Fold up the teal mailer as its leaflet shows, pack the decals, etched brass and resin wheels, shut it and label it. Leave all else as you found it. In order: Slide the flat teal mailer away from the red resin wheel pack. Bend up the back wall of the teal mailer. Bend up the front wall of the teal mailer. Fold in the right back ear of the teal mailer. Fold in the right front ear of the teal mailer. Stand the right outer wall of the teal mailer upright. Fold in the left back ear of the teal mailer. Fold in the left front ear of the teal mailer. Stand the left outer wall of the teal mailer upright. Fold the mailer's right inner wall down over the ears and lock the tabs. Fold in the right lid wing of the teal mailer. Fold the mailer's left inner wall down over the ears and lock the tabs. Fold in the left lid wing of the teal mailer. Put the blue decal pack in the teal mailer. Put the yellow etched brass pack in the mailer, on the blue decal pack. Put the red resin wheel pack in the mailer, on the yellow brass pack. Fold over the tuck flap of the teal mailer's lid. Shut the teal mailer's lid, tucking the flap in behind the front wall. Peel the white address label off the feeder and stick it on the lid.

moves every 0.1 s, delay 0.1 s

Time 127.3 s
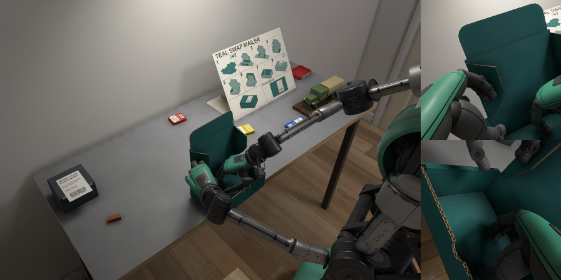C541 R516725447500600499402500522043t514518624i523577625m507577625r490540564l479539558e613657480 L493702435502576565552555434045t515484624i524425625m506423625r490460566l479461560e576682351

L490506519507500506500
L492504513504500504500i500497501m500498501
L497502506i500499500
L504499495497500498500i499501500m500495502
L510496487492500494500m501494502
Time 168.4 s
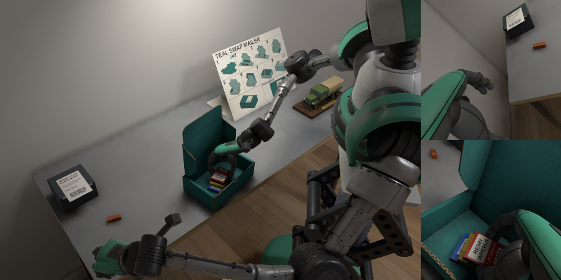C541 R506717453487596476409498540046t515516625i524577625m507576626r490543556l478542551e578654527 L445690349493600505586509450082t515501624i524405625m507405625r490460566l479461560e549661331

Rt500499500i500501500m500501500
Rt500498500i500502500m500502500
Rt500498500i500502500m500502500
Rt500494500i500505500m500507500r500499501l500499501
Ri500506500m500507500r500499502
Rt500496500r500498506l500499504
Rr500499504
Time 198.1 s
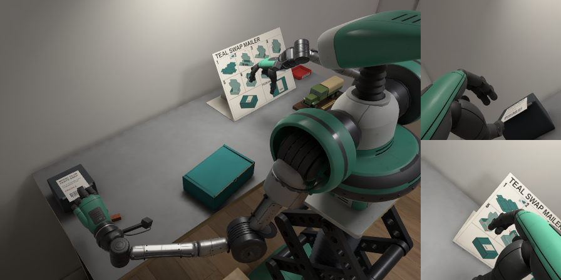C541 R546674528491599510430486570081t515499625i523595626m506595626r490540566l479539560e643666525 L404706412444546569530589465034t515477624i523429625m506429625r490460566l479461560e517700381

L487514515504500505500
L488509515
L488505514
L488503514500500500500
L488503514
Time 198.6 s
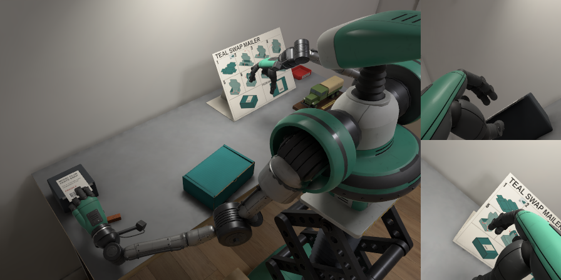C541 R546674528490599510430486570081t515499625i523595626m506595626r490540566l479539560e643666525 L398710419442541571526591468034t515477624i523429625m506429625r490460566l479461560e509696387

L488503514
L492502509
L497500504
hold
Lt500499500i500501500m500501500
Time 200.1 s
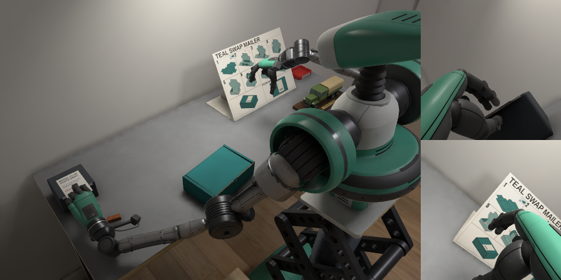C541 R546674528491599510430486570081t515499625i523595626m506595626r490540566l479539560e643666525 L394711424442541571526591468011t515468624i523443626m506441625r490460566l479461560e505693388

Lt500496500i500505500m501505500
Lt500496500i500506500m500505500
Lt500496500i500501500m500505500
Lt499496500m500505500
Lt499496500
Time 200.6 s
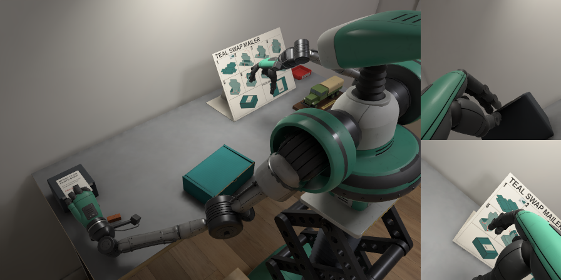C541 R546674528490599510430486570081t515499625i523595626m506595626r490540566l479539560e643666525 L394711424442541571526591468002t515463624i524446626m507447626r490460566l479461560e505693388

Lt500496500m500500499
Lt500497499i500504499m499503498r500500499l500500499
Lt501493497i499506498m499506497r500500497l500500498
Lt501490496i498508497m499508496l501500497
Lm499507497r500500497
Lr500500497l501499497
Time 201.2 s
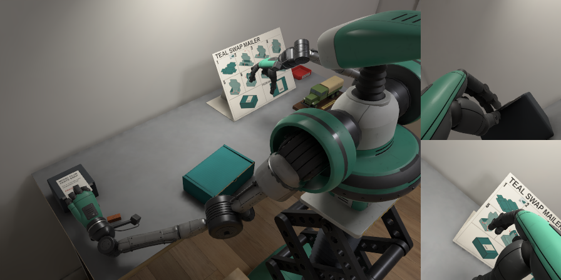C541 R546674528490599510430486570081t515499625i523595626m506595626r490540566l479539560e643666525 L394711424442541571526591468000t515461624i523448625m506447625r490460563l479461557e505693389

Lr500500497
Lr500500497l500500498
L499497501r500500497l500500498
L497492502l500500498
L495488504i499505498r500499497l500499498
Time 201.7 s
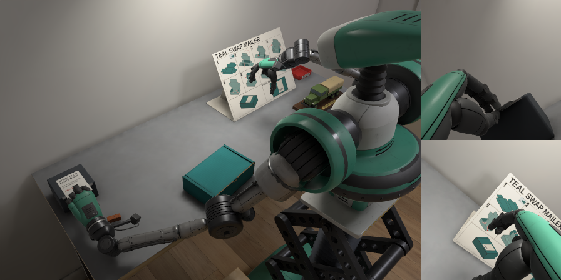C541 R546674528490599510430486570081t515499625i523595626m506595626r490540566l479539560e643666525 L394709424442541571526591468000t515460624i523448625m506448625r490460559l479460554e505693389

L494486506
L494485506
L494484506r500499499l500499498
L494483506
L493483508
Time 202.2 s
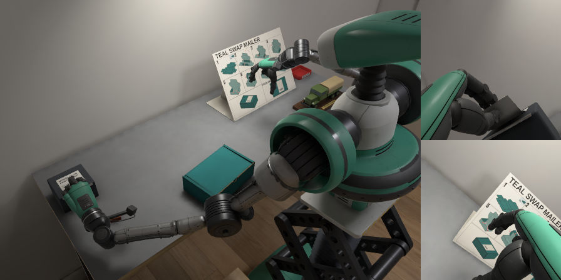C541 R546674528490599510430486570081t515499625i523595626m506595626r490540566l479539560e643666525 L391701427442541570526591468000t515459623i523448625m506449625r490459557l478459551e504692390

L493482509i499505498r500499499
L492481509
L493481508
L494480507
L495479505
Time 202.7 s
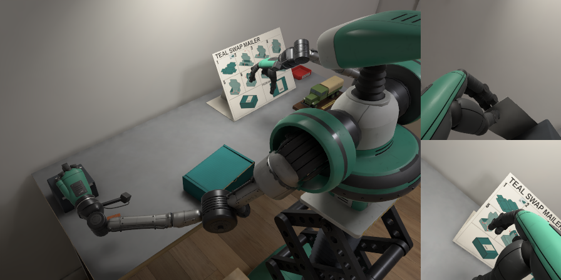C541 R546674528491599510430486570081t515499625i523595626m506595626r490540566l479539560e643666525 L388692432442541571526591468000t515459623i523448625m506449625r490458556l478459551e501690392

L496479504
L498486503
L499493501
hold
hold
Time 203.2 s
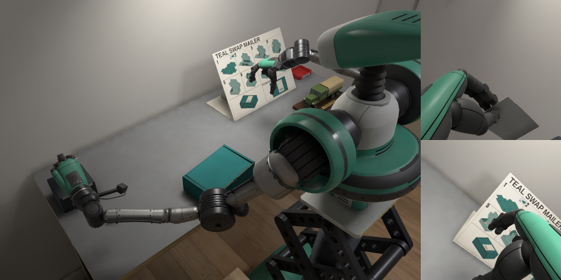C541 R546674528491599510430486570081t515499625i523595626m506595626r490540566l479539560e643666525 L386686433442541570526591468000t515459623i523448625m506449625r490458556l478459551e501689392

L514485497500499500500
L527470494500498500500
L534462493500497500500
L534462493
L534467493501498500500
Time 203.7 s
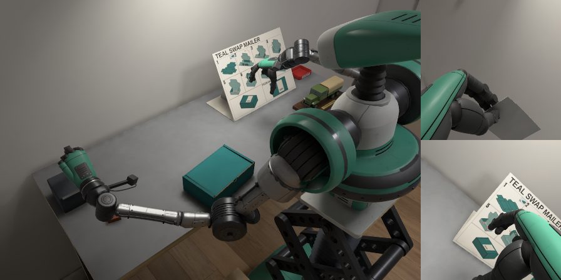C541 R546674528491599510430486570081t515499625i523595626m506595626r490540566l479539560e643666525 L398673430440541568527591469000t515459623i523448625m506449625r490458556l478459551e511697387

L533476491501498501500
L532491489500497501500t500493497r499499500l500499500e529513488
L532505488500496500500
L531520489500496500500e539513489
L530531491500496500500e543511481
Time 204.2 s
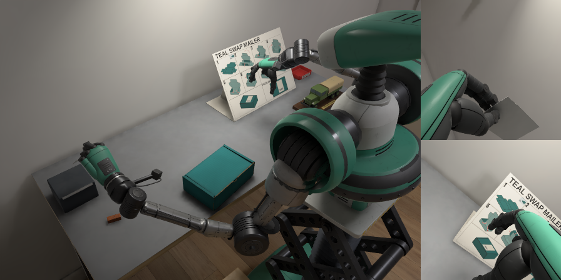C541 R546674528491599510430486570081t515499625i523595626m506595626r490540566l479539560e643666525 L417672424435541564529591471000t515460623i523448625m506449625r490457556l478458551e528704381

L528538495500496500500e544507476
L526538498500496500500e540503479
L517525499e525501489
L506510500e509500496
L500501501e500500499
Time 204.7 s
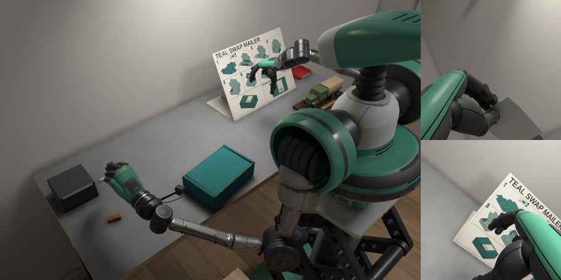C541 R546674528490599510430486570081t515499625i523595626m506595626r490540566l479539560e643666525 L425684423432541561530591473000t515460623i523448625m506449625r489457556l478458551e543706373

hold
hold
hold
B500499500
B498494500
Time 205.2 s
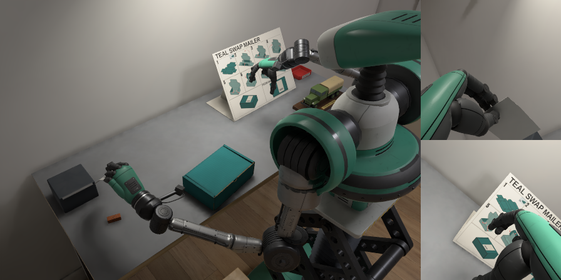C541 R546674528491599510430486570081t515499625i523595626m506595626r490540566l479539560e643666525 L425685423432541561530591472000t515460623i523448625m506449625r489457556l478458551e543706373

B496487500
B493480500
B491473500
B489467500
B487462501
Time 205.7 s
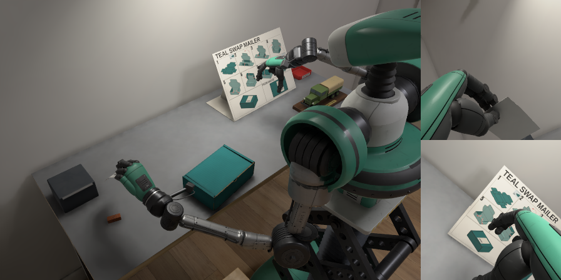C541 R557674532491599510430486570081t515499625i523595626m506595626r490540566l479539560e654666529 L436685427432541561530591472000t515460623i523448625m506449625r489457556l478458551e554706377

B485458501
B484454501
B483450500
B482448500
B482446500
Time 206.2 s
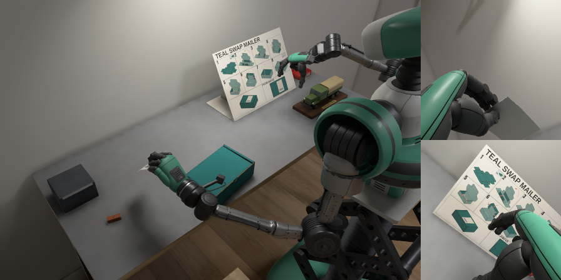C541 R581674541491599510430486570081t515499625i523595626m506595626r490540566l479539560e678666538 L460685436432541561531591472000t515460623i523448625m506449625r489457556l478458551e578706386

B482446501
Lt499493498m500505497 B482446501
B482448501
B483450500
B484454500
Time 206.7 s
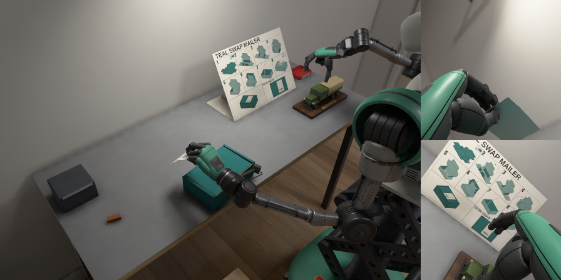C541 R608674552490599510430486570081t515499625i523595626m506595626r490540566l479539560e705666549 L487684446432541561530591472000t515460623i523449625m506449625r489457556l478458551e605706396

B486458500
B487462501
B489467501
B491473500
B493480500
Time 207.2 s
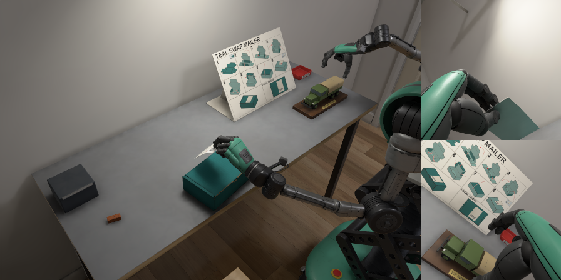C541 R628674559490599510430486570081t515499625i523595626m506595626r490540566l479539560e723666556 L507684453432541561530591472000t515460623i523449625m506449625r489457556l478458551e624706403

B495487500
hold
hold
hold
hold
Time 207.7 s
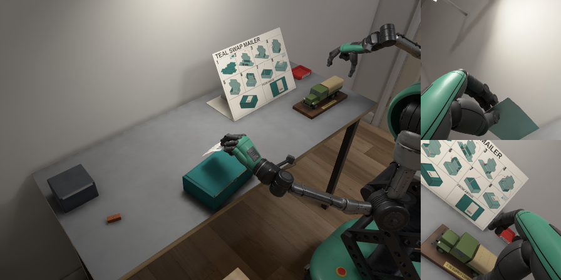C541 R629674560491599510430486570081t515499625i523595626m506595626r490540566l479539560e727666557 L509685454432541561531591473000t515460623i523449625m506449625r489457556l478458551e627706405

hold
hold
hold
hold
L500506503499501501500e500499498
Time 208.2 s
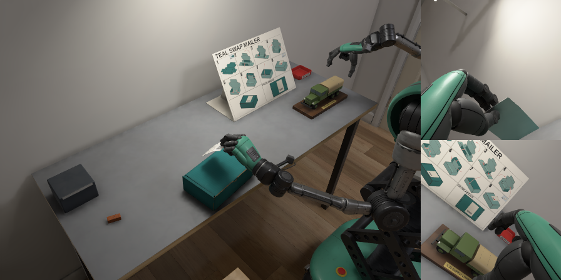C541 R629674560490599510430486570081t515499625i523595626m506595626r490540566l479539560e727666557 L509685454432541561531591473000t515460623i523449625m506449625r489457556l478458551e627706405

L502513506499502501500e501499496
L503517506499502501500e503500500
L504517502
L505516498
L507515495
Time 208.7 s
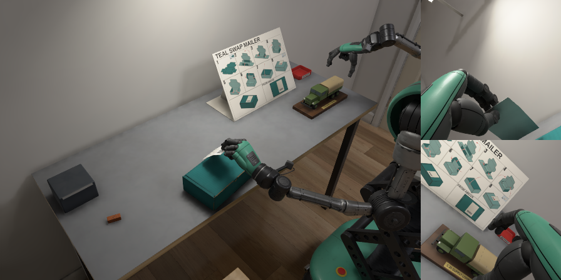C541 R629674560490599510430486570081t515499625i523595626m506595626r490540566l479539560e727666557 L511692455433541562529591471000t515460623i523449625m506449625r489457556l478458551e629706406

L508514494
L508515493
L508515493
L508515493
L507514495500501500500
